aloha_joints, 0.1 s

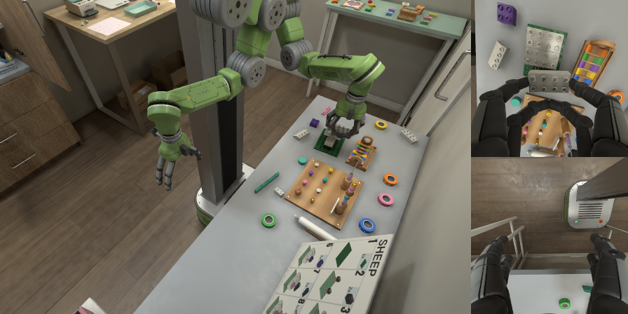R joints 98 -67 76 93 135 127 -53, 50 -406 102, 0 0 -100, 0 100 0, 126, tips 18 -74 147, 18 74 147, -18 74 147, -18 -74 147. L joints -24 -16 47 83 63 -151 -77, 412 49 108, 0 0 -100, 96 27 0, 56, tips 18 35 146, 18 -37 146, -18 -5 139, -18 5 139. Torso joints 829. Base. Camera 506 -731 786, -38 52 -76, 81 58 0
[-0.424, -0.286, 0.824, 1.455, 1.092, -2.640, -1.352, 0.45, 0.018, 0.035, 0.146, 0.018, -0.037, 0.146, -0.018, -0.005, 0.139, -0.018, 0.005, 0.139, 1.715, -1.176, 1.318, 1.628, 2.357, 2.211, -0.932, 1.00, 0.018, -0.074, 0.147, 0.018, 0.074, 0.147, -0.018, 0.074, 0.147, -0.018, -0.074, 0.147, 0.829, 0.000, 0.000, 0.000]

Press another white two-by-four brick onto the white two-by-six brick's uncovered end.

[-0.468, -0.310, 0.782, 1.506, 1.085, -2.623, -1.459, 0.33, 0.018, -0.005, 0.130, 0.017, 0.017, 0.121, -0.018, 0.015, 0.127, -0.018, -0.015, 0.127, 1.715, -1.176, 1.318, 1.628, 2.358, 2.211, -0.932, 1.00, 0.018, -0.074, 0.147, 0.018, 0.074, 0.147, -0.018, 0.074, 0.147, -0.018, -0.074, 0.147, 0.829, 0.000, 0.000, 0.000]
